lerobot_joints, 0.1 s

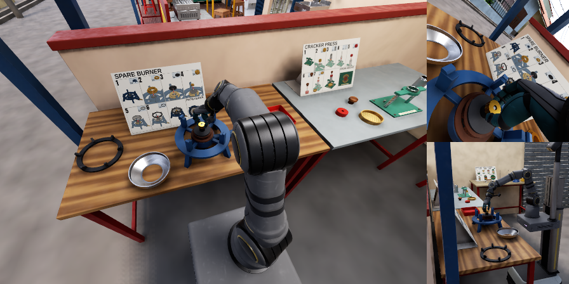R joints -21 14 -28 103 44 45 -70, 516 49 964, -1 -2 -100, 78 63 -2, 22, tips 13 23 104, 17 58 105, 4 57 106. Torso joints 489. Base. Camera 14 138 1456, 62 -17 -77, -27 -96 0
{"j1.pos": -20.9, "j2.pos": 13.8, "j3.pos": -27.6, "j4.pos": 103.2, "j5.pos": 44.3, "j6.pos": 45.2, "j7.pos": -70.4, "grip.pos": 28, "thumb_x.pos": 13.0, "thumb_y.pos": 22.8, "thumb_z.pos": 104.0, "index_x.pos": 17.3, "index_y.pos": 58.4, "index_z.pos": 105.3, "middle_x.pos": 3.5, "middle_y.pos": 56.9, "middle_z.pos": 105.5, "t1.pos": 488.6, "forward.pos": 0.0, "left.pos": 0.0, "turn_left.pos": 0.0}

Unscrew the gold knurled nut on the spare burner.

{"j1.pos": -8.6, "j2.pos": 26.4, "j3.pos": -21.0, "j4.pos": 85.9, "j5.pos": 49.0, "j6.pos": 72.7, "j7.pos": -101.5, "grip.pos": 9, "thumb_x.pos": 14.4, "thumb_y.pos": 42.2, "thumb_z.pos": 97.5, "index_x.pos": 16.9, "index_y.pos": 43.1, "index_z.pos": 101.1, "middle_x.pos": 3.9, "middle_y.pos": 49.5, "middle_z.pos": 103.2, "t1.pos": 488.6, "forward.pos": 0.0, "left.pos": 0.0, "turn_left.pos": 0.0}
